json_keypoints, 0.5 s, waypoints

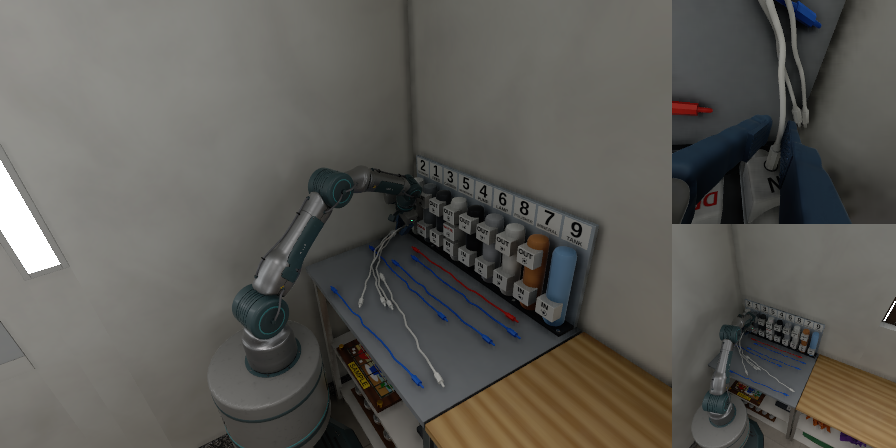R 696 289 62, 9 43 -90, 1 90 44, 17. Base. Camera -53 -887 867, 33 82 -48, 89 -43 -13
{"arm": {"points": [685.5, 237.5, 169.4, 695.9, 272.9, 53.7, 696.3, 306.0, 69.8]}, "base": [0.0, 0.0, 0.000]}

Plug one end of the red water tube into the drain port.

{"arm": {"points": [654.1, 210.5, 206.3, 664.8, 253.3, 94.2, 665.1, 271.5, 103.0]}, "base": [0.3, 0.0, 0.000]}
